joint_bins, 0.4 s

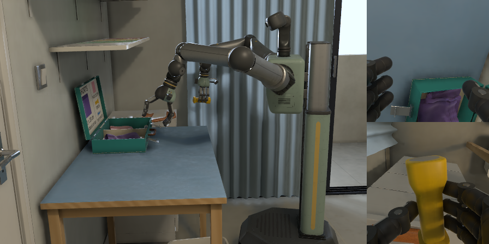R joints 133 53 -134 101 -73 16 17, 550 -383 896, 13 -3 -99, -43 90 -9, 23, tips 0 -18 143, 23 23 146, 0 22 146, -23 23 146. L joints 134 61 -124 99 -78 -1 -36, 601 457 970, 40 18 -90, 84 32 44, 81, tips 0 50 145, 23 -49 147, 0 -49 146, -23 -49 147. Torso joints 588. Base. Camera 104 2025 1352, 22 -94 -24, -97 -22 -3

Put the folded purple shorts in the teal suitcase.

128 128 128 128 128 128 128 17 128 128 128 128 128 128 128 128 128 128 128 128 128 128 128 128 128 128 128 167 128 128 128 128 128 128 128 128 128 128 128 128 128 131 102 172
